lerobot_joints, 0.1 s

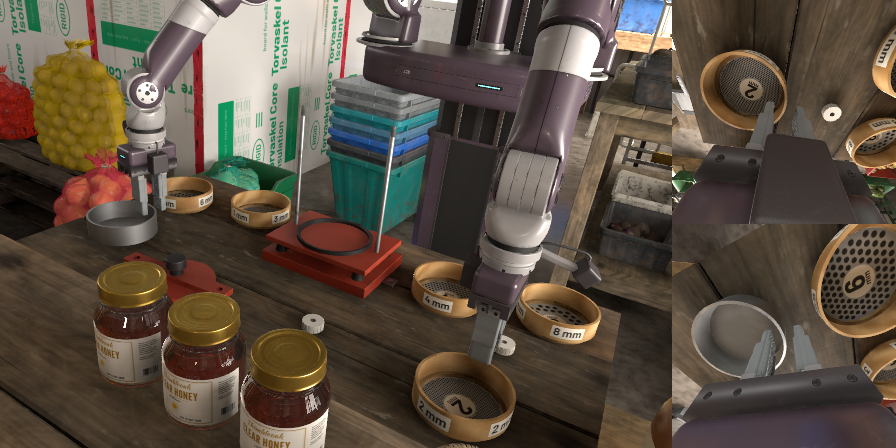R joints 29 80 7 55 0 38 -109, 506 -438 800, 0 0 -100, -98 19 0, 28. L joints 6 72 15 55 0 38 -95, 564 237 825, -1 0 -100, -100 0 1, 28. Torso joints 795. Base. Camera 1164 325 1241, -80 -43 -42, -51 86 9
{"right_j1.pos": 29.3, "right_j2.pos": 80.2, "right_j3.pos": 7.1, "right_j4.pos": 55.2, "right_j5.pos": 0.1, "right_j6.pos": 37.7, "right_j7.pos": -108.6, "right_grip.pos": 30, "left_j1.pos": 5.6, "left_j2.pos": 72.0, "left_j3.pos": 14.8, "left_j4.pos": 55.2, "left_j5.pos": 0.0, "left_j6.pos": 38.4, "left_j7.pos": -95.3, "left_grip.pos": 30, "t1.pos": 794.9, "forward.pos": 0.0, "left.pos": 0.0, "turn_left.pos": 0.0}

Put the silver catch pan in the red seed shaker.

{"right_j1.pos": 29.4, "right_j2.pos": 81.8, "right_j3.pos": 6.9, "right_j4.pos": 53.8, "right_j5.pos": 0.1, "right_j6.pos": 37.6, "right_j7.pos": -108.7, "right_grip.pos": 30, "left_j1.pos": 5.6, "left_j2.pos": 72.0, "left_j3.pos": 14.8, "left_j4.pos": 55.2, "left_j5.pos": 0.0, "left_j6.pos": 38.4, "left_j7.pos": -95.3, "left_grip.pos": 30, "t1.pos": 795.0, "forward.pos": 0.0, "left.pos": 0.0, "turn_left.pos": 0.0}
